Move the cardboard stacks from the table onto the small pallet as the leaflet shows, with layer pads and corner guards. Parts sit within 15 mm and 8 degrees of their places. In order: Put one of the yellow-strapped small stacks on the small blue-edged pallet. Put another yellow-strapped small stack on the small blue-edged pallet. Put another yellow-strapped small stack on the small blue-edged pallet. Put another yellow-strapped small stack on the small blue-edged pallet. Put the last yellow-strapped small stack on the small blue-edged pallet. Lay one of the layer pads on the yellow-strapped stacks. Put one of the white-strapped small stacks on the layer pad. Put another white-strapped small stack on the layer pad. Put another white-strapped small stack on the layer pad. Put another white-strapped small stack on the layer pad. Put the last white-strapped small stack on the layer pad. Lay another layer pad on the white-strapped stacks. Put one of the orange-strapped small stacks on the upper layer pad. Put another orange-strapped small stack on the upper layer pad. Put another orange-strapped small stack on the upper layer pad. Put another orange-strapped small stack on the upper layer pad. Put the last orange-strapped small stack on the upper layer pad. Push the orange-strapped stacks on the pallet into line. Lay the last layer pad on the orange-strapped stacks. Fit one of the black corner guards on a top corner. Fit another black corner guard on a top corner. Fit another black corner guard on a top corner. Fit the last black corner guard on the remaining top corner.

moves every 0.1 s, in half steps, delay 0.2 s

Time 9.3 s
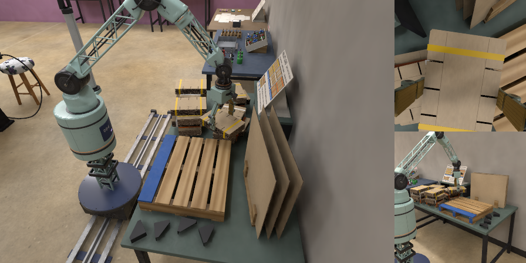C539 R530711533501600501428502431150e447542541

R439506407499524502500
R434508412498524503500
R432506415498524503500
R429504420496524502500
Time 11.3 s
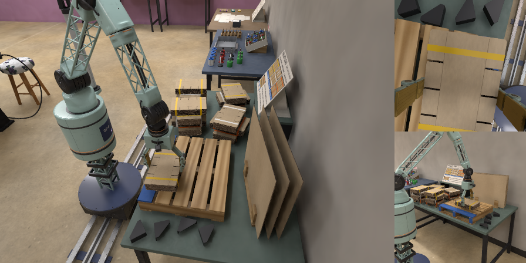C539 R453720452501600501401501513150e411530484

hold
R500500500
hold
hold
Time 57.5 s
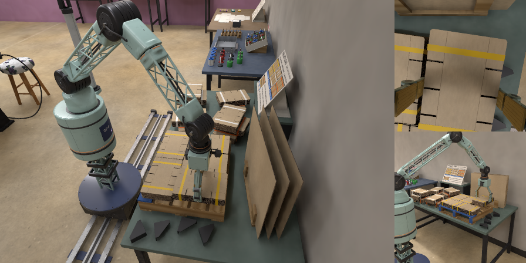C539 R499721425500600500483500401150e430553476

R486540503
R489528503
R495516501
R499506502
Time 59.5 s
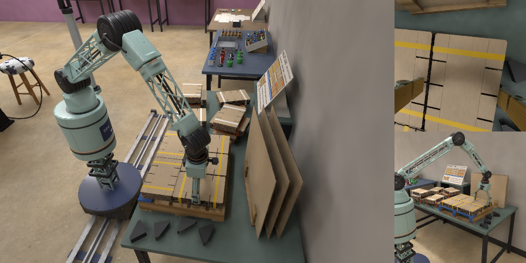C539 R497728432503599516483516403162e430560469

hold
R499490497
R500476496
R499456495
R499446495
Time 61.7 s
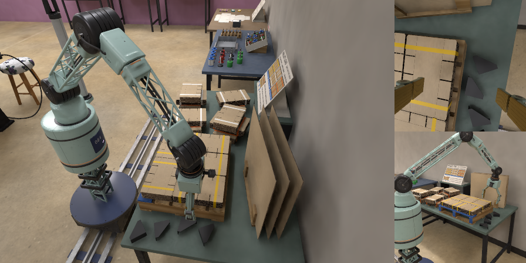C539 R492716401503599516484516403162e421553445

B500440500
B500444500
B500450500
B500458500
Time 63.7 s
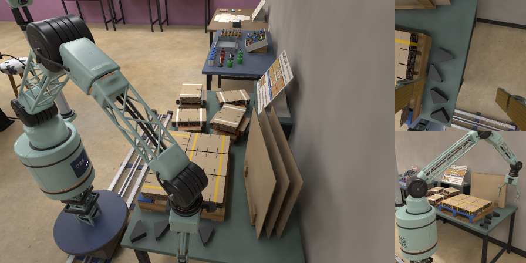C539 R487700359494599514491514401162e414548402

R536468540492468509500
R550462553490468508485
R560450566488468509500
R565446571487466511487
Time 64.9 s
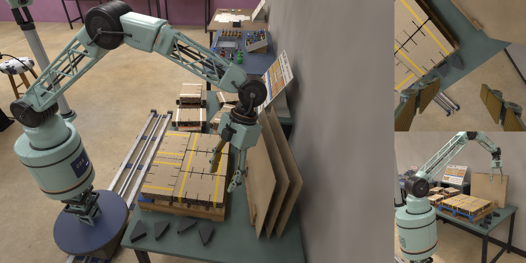C539 R521669397476595479558497419096e434548443

R568446573488464509500
R568446573488464509488
R568446573488464509500
R567448571488464509488
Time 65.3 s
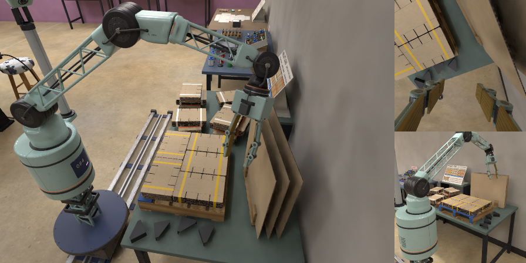C539 R536657413478591465578495438075e440552458

R567448571486466508500
R564450568486466508488
R556460559486466508500
R543470545489466507492
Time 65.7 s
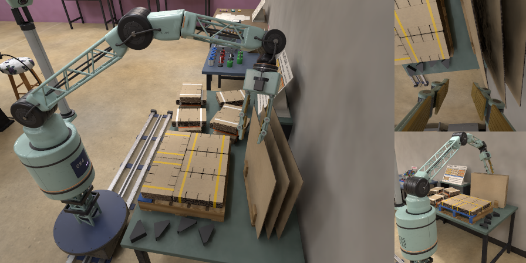C539 R550645428483587453592497460054e446559472

R534482532490470506500
R529490529491474504500
R532506533495476501500
R532522536497478501500
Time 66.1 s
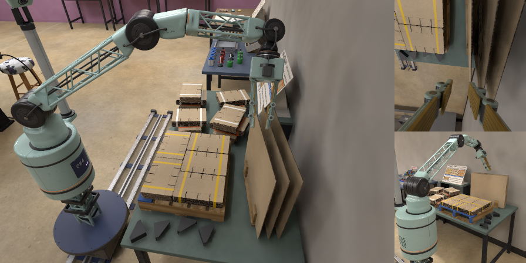C539 R559639437490582444598500482040e449563482

R522530522498484499500
R511530509499488497500
R502516501
R499506502501496498500
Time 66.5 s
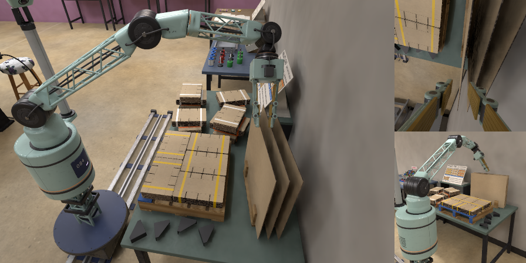C539 R564644443496580441600501495040e450564487

R500502500
R500498500
hold
R500508500
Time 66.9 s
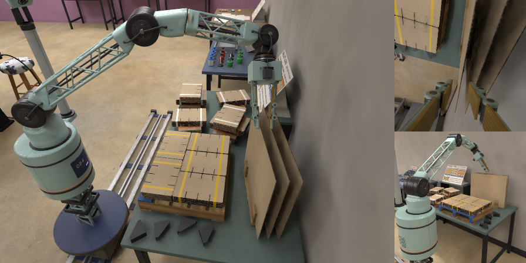C539 R564645443499580441600500498040e448562487

R498518499
R498534499
R497544501503500499500
R499550502
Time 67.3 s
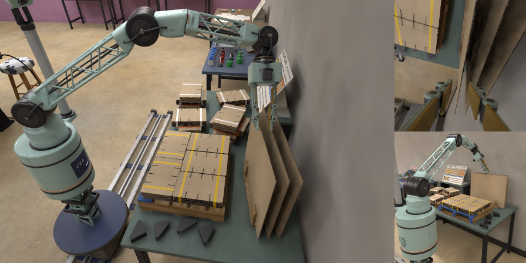C539 R564648443499581441600500498040e448562487

R500546500
R502536501
R500522500
R500510500
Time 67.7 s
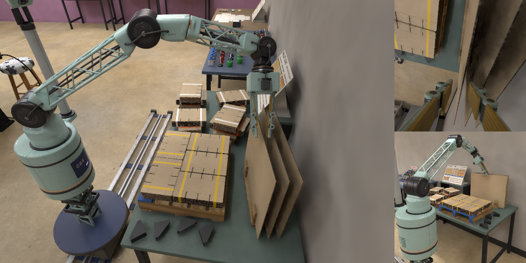C539 R564658443499581442600500498040e449564487

R500504500
R500500500500500500500
hold
R500500500500500500460
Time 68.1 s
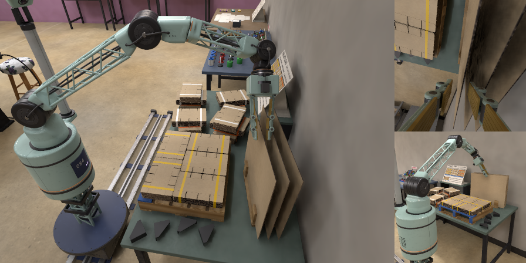C539 R564660443499581442600500498040e450564487

hold
hold
hold
hold
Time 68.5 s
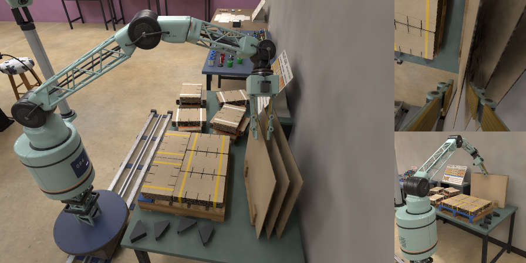C539 R564660443499581442600500498028e450564487

hold
hold
hold
R500498500
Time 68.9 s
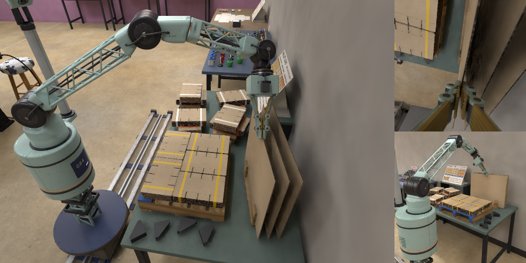C539 R564660443499581442600500498002e450564487

R500488500
R500470500
R500444500
R500422500
R500412500
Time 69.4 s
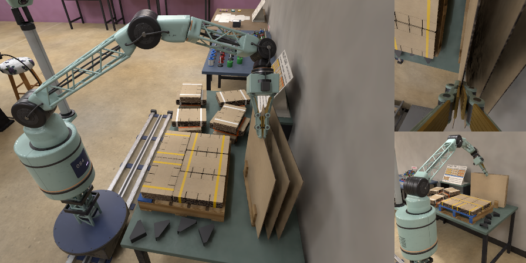C539 R564658443499581442600500498002e449564487

R497412501
R487424506498502496500
R472432511497502493500
R453440521498502492500
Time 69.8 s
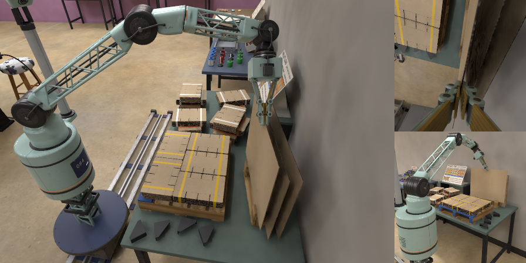C539 R563640443499582442600500498002e447559487

R439444529500502488500
R429444532501502487500
R423444535503504488500
R418448540503504488500
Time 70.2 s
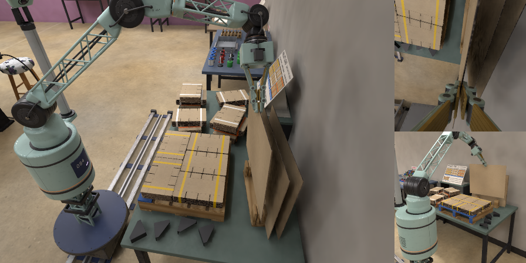C539 R555627447505580440600492497002e434542489

R412454545504506486500
R407460550502506485500
R405470550503506483500
R404480552501506482500
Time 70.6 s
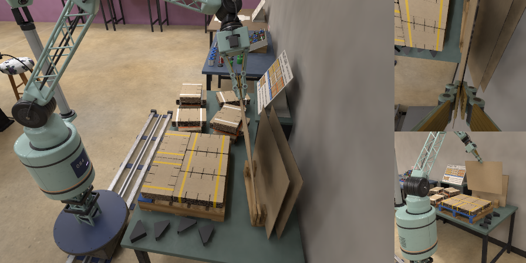C539 R537616455515578440598479496002e411520493

R403488554501506482500
R403498556500506484500
R404508555502508485500
R407518554501508482500
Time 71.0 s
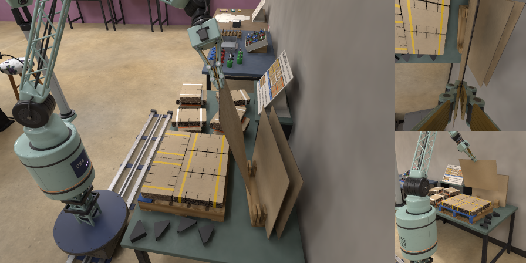C539 R516612466527574439592462494002e387504496

R407528554500508481500
R411540552500508481500
R416552550501508479500
R421562546499508478500
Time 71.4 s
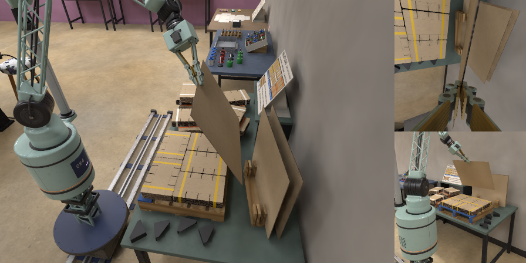C539 R496615478537568437584447492002e369496500

R425568544497506477500
R430576540498506480500
R433580534498508480500
R436584534498508480500
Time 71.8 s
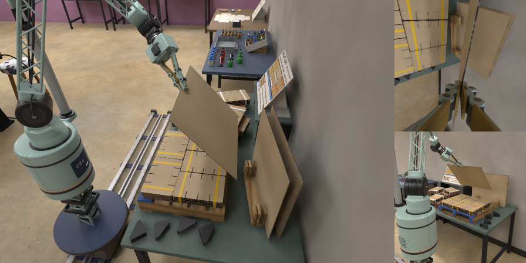C539 R478628488548558434572431491002e363495507

R438588530497506482500
R441590528497504482500
R445588525497502482500
R450586521497502482500
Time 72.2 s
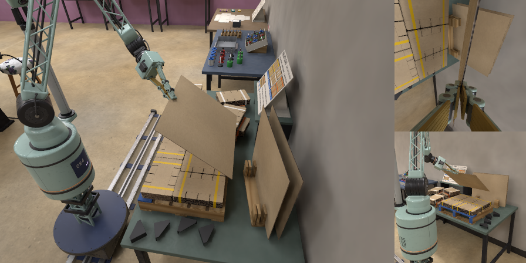C539 R464645495556547432557419491002e370501522

R455580517498504485500
R460576513498504485500
R463570511498504485500
R467568508497502486500
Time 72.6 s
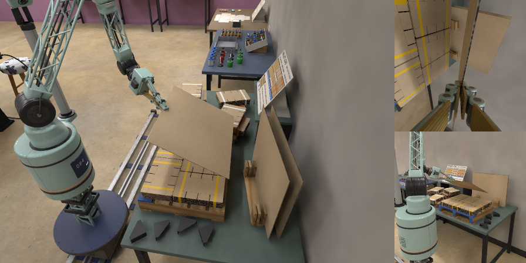C539 R453663500563536431544410493002e384516544

R468568507497502486500
R467568504498502487500
R469568500498502487500
R472568497497502489500
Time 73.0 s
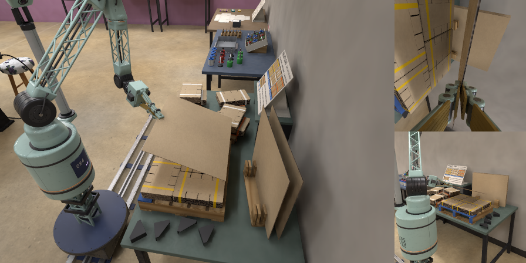C539 R445678501566527430532406494002e394537566

R474568494497502489500
R475566487498502487500
R477564484498502487500
R477564479498502487500
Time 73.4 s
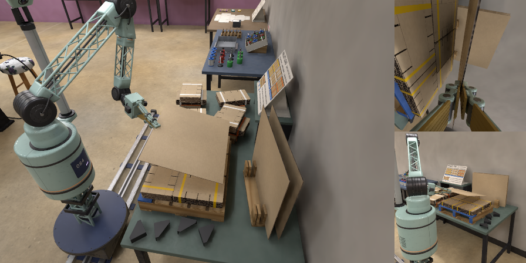C539 R439692501568518429522403496002e402563585

R478564475498502487500
R478566471498502487500
R477568468497502489500
R477568465497502489500
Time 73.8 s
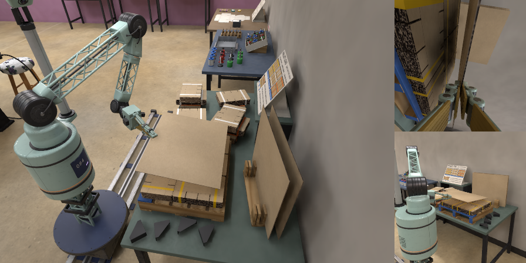C539 R434706497570510429512401498002e409592596

R479562464499500490500
R484548472500500493500
R490530482500502496500
R495514492
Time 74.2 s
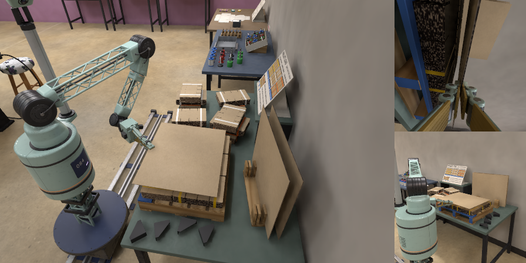C539 R429720489570501429502400500002e415623601

hold
R500500500
hold
R500502500
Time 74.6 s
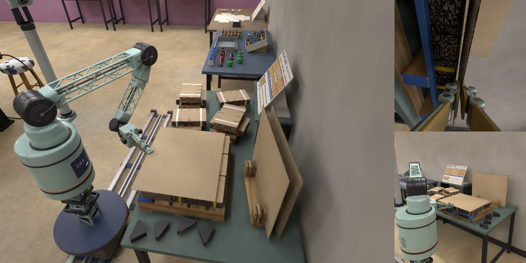C539 R428724487570500428500400500002e417630601

R497508501499500497500
R497516501
R497518501
R497516501
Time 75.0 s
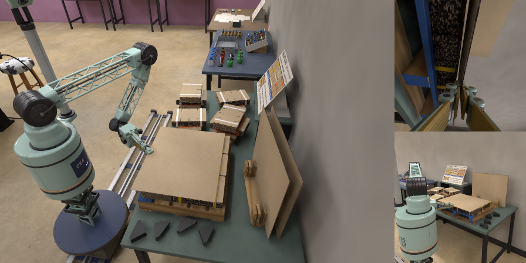C539 R428725487570501428500400499002e417631601

hold
R500504500502500501510
R501500498502500501509
hold
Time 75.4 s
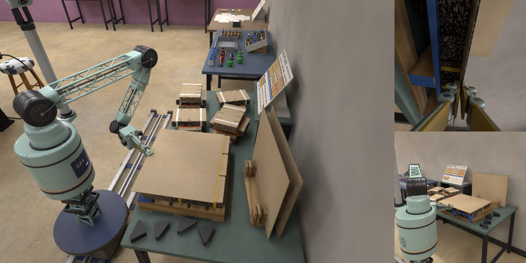C539 R427728487570499428499400500002e416635602

R500500500
hold
hold
hold
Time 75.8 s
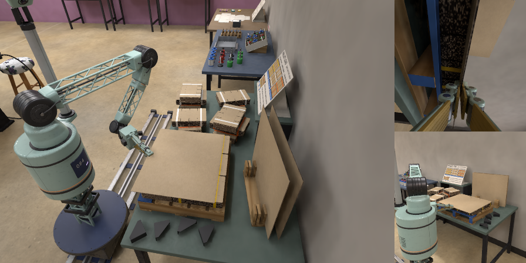C539 R427728487570500428500400500005e416635602

hold
R492500502
R479500504
R464500506
R455500508
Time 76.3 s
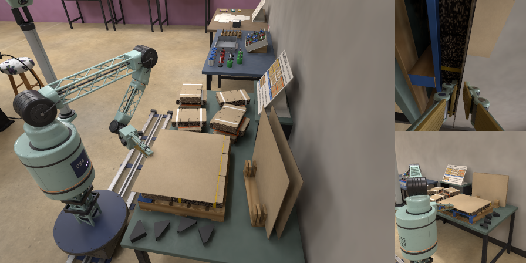C539 R427728487570500428500400499015e416635603

R460500509500500500500
R472498504
R484494495
R496488488
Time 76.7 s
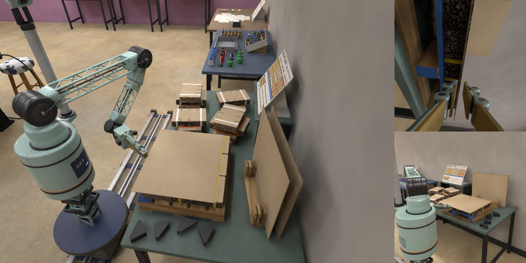C539 R419728489571500429500400500015e405640611

R505486484
R509486485
R522492487
R531498491
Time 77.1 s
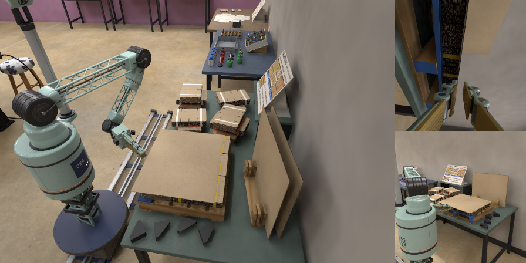C539 R417726487570500429500400499015e405639611

R536500494
R534500494
R529500494
R524500496
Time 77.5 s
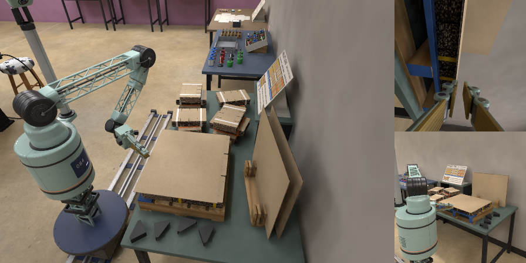C539 R423725485569500428500400499015e414635604

R513500498
hold
hold
hold
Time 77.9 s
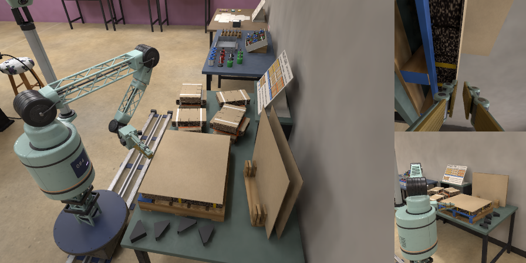C539 R428725484569500428500400499015e420633599

R490500501
R482500503
R476500504
R479500504
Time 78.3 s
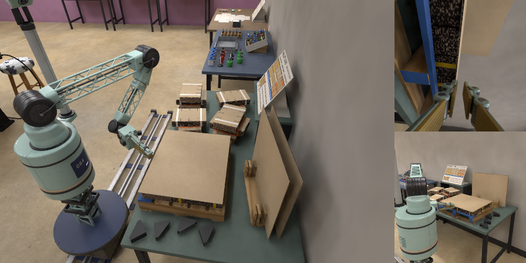C539 R427725484570500429500400499015e419634600

R486500503
hold
hold
hold
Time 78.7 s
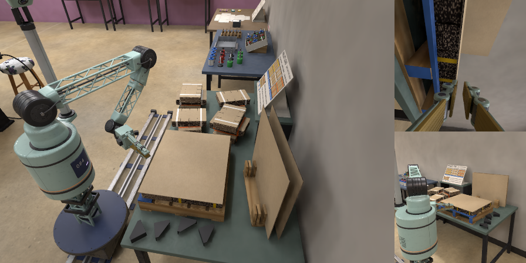C539 R423725485571500429500400499015e414637604

B500504500
B500513500
B500527500
B500540500
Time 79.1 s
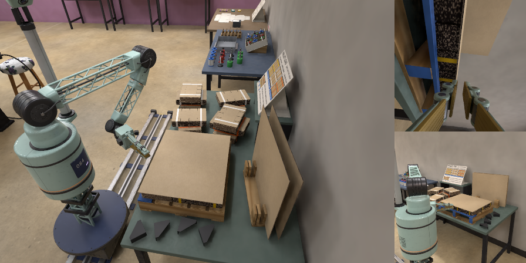C539 R423725485570500429500400499015e414636605

B500550500
B500556500
B500557499
B500555499
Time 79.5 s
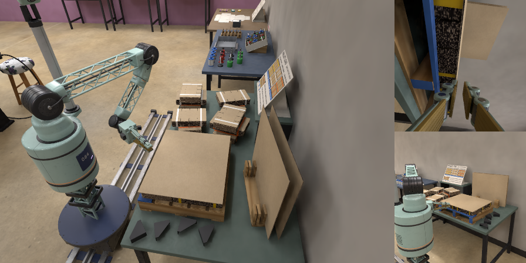C539 R425725500570500429500400499015e416636620

B500548500
B500538500
B500526500
B500512500
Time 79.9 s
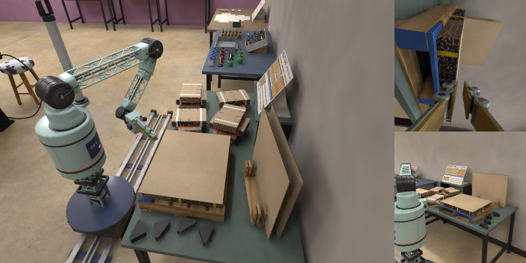C539 R429725523570500428500400500015e420636643

hold
hold
hold
hold
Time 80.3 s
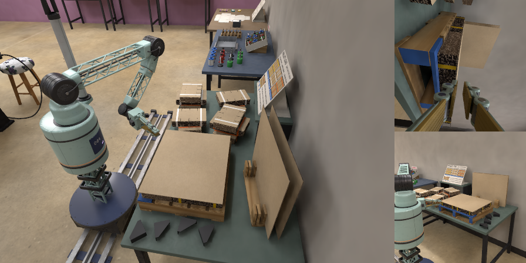C539 R430725530570500428500400500015e422636650

R500486500
R502472501500502500504
R504458505500506500500
R512454512501510498516
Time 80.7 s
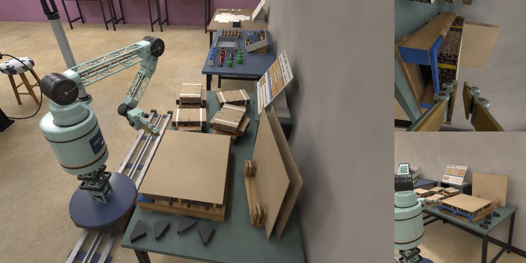C539 R430724530570500429500400500015e421635649

R522456522502518497500
R529462529502526497514
R534466532504532498500
R540470531508534498512
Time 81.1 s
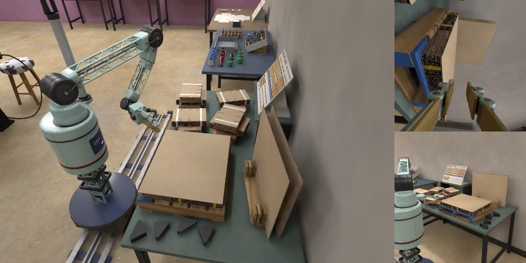C539 R433715532564500423499400499031e421616646

R543472530513534501500
R545476529517532503511
R546478528519530507500
R550482525523528509511
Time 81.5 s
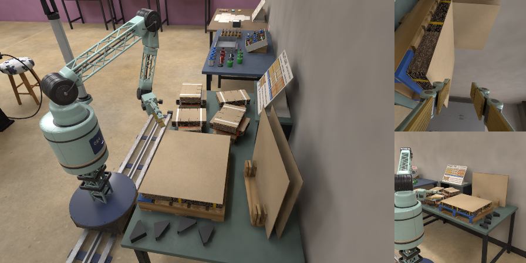C539 R441708539542505410498400493052e423589634

R549486523523524512500
R552488522525522513512
R554490523527520514500
R555492521528518515512
